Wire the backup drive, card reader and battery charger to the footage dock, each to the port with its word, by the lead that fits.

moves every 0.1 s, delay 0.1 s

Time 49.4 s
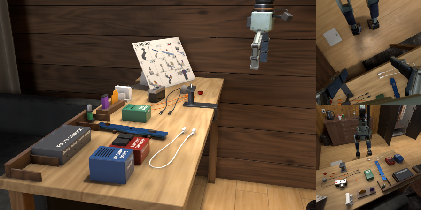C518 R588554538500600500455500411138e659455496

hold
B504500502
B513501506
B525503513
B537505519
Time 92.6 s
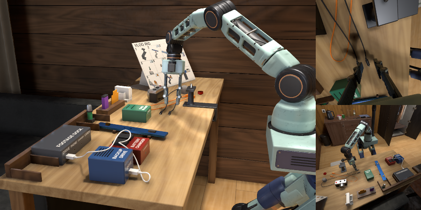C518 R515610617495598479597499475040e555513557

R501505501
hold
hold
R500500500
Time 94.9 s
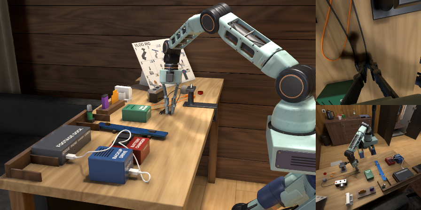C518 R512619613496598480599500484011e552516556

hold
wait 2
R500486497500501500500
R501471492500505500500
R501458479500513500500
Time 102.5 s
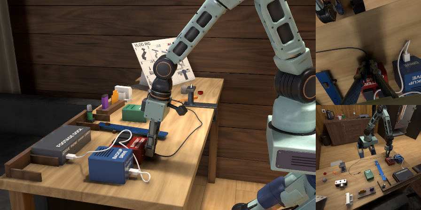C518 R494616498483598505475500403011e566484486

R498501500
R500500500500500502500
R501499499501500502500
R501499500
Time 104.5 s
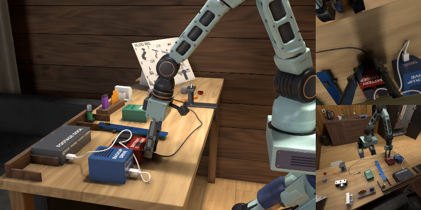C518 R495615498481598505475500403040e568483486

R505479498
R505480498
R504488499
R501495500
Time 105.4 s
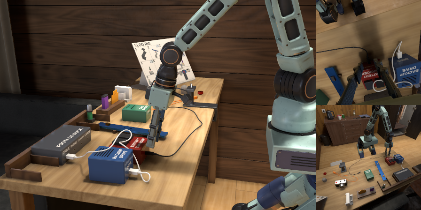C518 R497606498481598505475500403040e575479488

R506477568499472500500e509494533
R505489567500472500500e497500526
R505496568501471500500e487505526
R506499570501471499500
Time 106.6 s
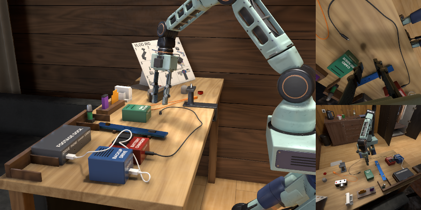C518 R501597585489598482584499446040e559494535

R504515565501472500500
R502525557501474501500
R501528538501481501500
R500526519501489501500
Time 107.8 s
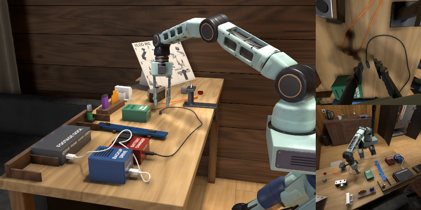C518 R503612619499598479600500497040e553525564

R495511490500498500500
R495511489501498500500
R497509492
R499508495500499500500
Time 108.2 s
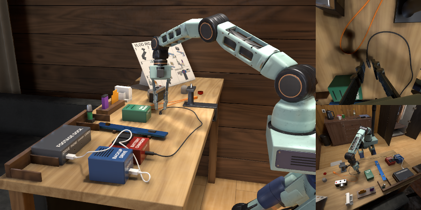C518 R501615616500598479600500499025e551524562

R500507498
R500506499
R500506499
R500504499
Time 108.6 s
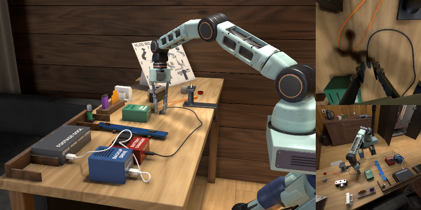C518 R501618615500598480600500500025e551525561

hold
hold
R500502499500500500490
R500502499500500500490
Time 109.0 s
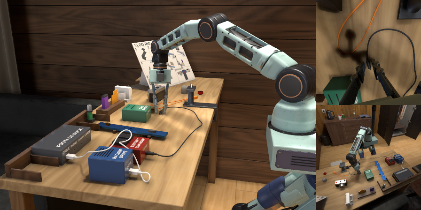C518 R501619614500598480600500500025e551524561

R500502499499500500490
R500502500499500500483
hold
R500501500
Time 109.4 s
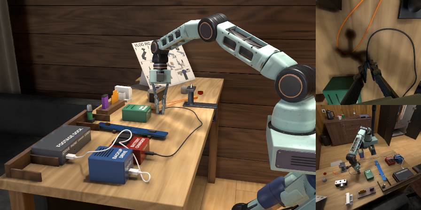C518 R501619614500598479600500500011e551525562

hold
hold
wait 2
R500485498500502500500
R500467494500504500500
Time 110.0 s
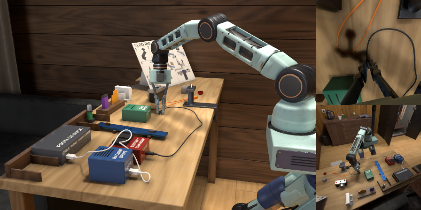C518 R501619614500598479600500499011e551525562

R500451486500510500500e505468480
R500445478500517500500
R500444471500520500500
R500448466499520499500
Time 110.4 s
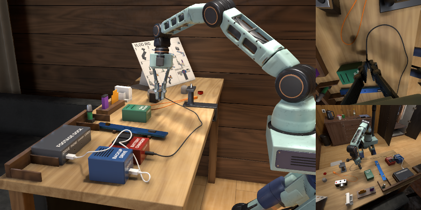C518 R501597607495598480598501480011e554511553

R499460459499520499500
R499471452499521500500
R500482444499521500500
R500492439499520499500
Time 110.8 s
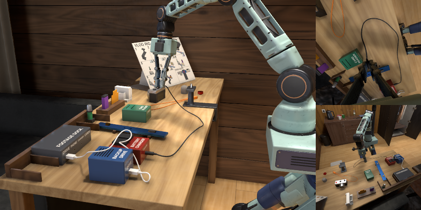C518 R501581587489598483587501451011e562492537

R499498434499520499500
R499499433500521500500
R498499435500521500500
R495499437499521500500
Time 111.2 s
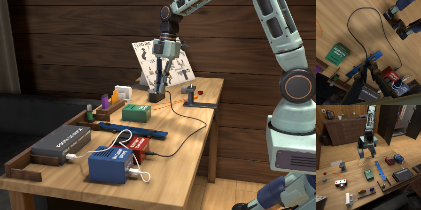C518 R502581558484598487567501426011e574480518

R486499445499520500500
R476500453499520500500
R464501463499520500500
R453500472499521500500
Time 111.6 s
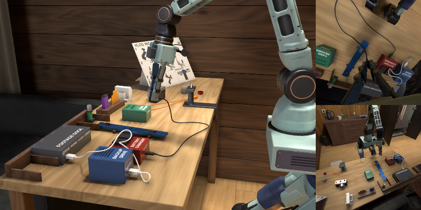C518 R494580535481598492541501409011e581476508

R444501481499521500500e460516487
R439504487499521501500
R440512490500521502500
R445523492500521502500
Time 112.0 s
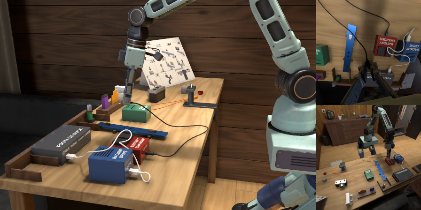C518 R470582527481598498511500401011e564483503

R453537493500520502500
R460547494500519502500
R472549494501515502500
R483545493501509501500
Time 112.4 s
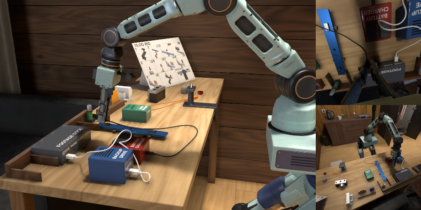C518 R451599523481598504481500402011e545498498

R490531489500504501500
R494519485
R497510486
R498506491
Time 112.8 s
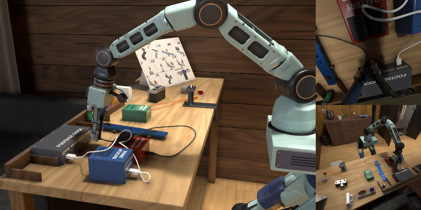C518 R446611517480598505476500403011e538506494

R499502497
hold
R500500500
hold
hold
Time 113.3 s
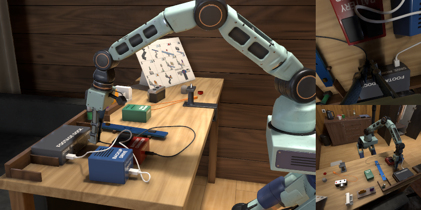C518 R446612515480598505476500403011e537507493

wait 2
R494506500
R488511499
R489509499
R494502500
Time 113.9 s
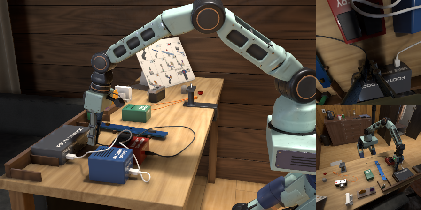C518 R443615515480598505476500403011e535510493

R496499501500500501500
R496500501
R495500501
R495500501
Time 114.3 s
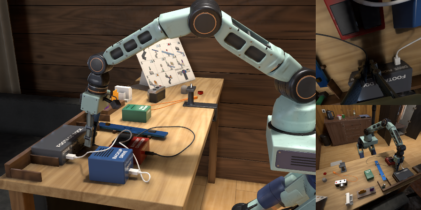C518 R441615515480598505475500403011e533512494

R497501501
R498502501
R497501500
R497501500
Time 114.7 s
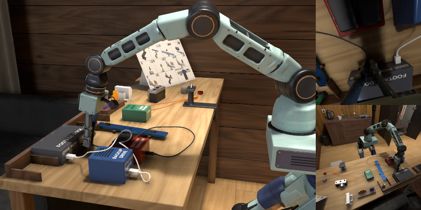C518 R440616516480598505475500403011e532514494

R495501501499500499500
R493501501499500498500
R491501502499500497500
R490501502
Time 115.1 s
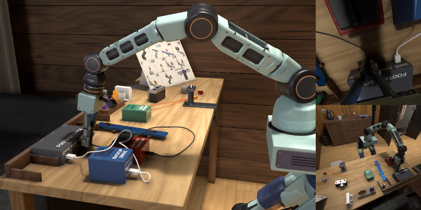C518 R439615516482598504475500403011e531516495

R491502501500500502500
R496502500501500505500
R498501500
R501500499
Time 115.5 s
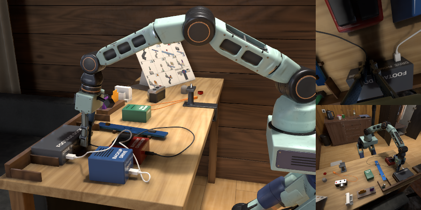C518 R437616517482598505475500403011e530517496

R503500498
R504500498500500501500
R503499498
R502499499
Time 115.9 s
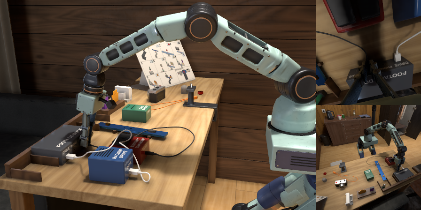C518 R437616517479598505475500403011e532515495

hold
hold
hold
R501499499500500500529
hold
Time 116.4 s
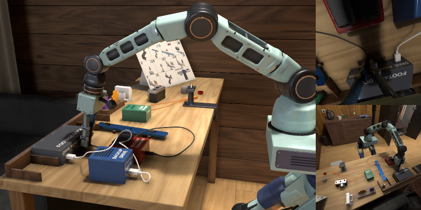C518 R438616516479598505475500403011e532515495

hold
hold
hold
hold
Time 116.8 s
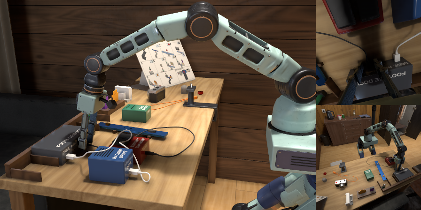C518 R438615516479598505475500403040e532515495

R501497500
R502492500e502497495
R504484499e505493494
R505479498e508488497
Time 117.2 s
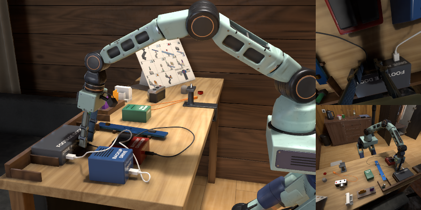C518 R439613516479598505475499403040e532514494

R505480499
R504487499
hold
R500498500
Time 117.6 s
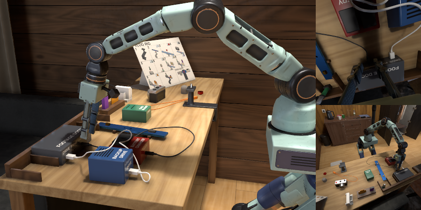C518 R441606515479598505475499403040e535509493

hold
hold
hold
R500476500
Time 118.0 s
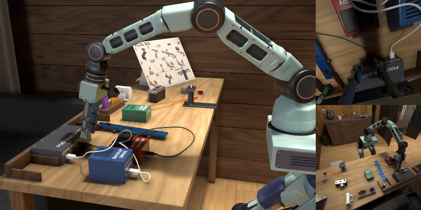C518 R440605515479598505475500403040e536509493

R500456500
R501465500
R500490500500500499500
hold
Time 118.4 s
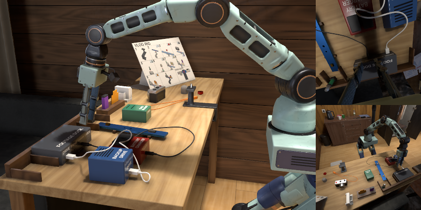C518 R441593516479598505475500403040e538505494

hold
hold
B500498500
B501493500
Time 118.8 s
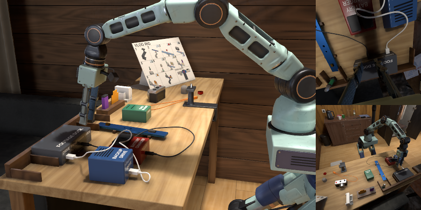C518 R441593516480598505475500403040e538506494

B502488500
B504484500
B505480500
B506476500
